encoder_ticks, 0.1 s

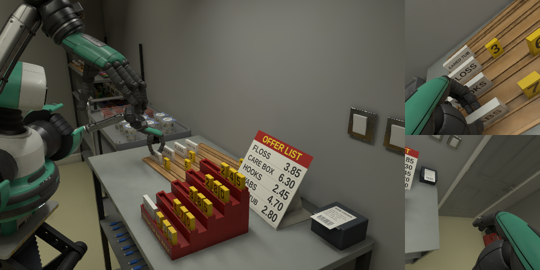R joints 137 44 -66 82 -93 115 -143, 455 -235 499, 0 0 -100, 100 0 0, 96, tips 15 -12 123, 21 106 124, 4 106 125, -13 107 122, -28 104 102. L joints 137 134 -113 122 52 -77 30, 310 587 59, -1 0 -100, -76 -65 0, 17, tips 15 -30 125, 23 -62 126, 6 -62 126, -10 -41 66, -21 -39 59. Torso joints 216. Base. Camera 698 -833 660, -11 93 -34, 99 11 -1
3607,2553,1299,2981,988,3354,420,96,15,-12,123,21,106,124,4,106,125,-13,107,122,-28,104,102,3608,3575,765,3441,2644,1175,2389,17,15,-30,125,23,-62,126,6,-62,126,-10,-41,66,-21,-39,59,216,0,0,2048

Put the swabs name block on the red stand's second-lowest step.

3608,2553,1299,2980,988,3354,419,96,15,-12,123,21,106,124,4,106,125,-13,107,122,-28,104,102,3619,3581,754,3440,2635,1177,2386,0,15,-35,125,23,-56,126,6,-56,126,-10,-41,66,-21,-39,60,216,0,0,2048
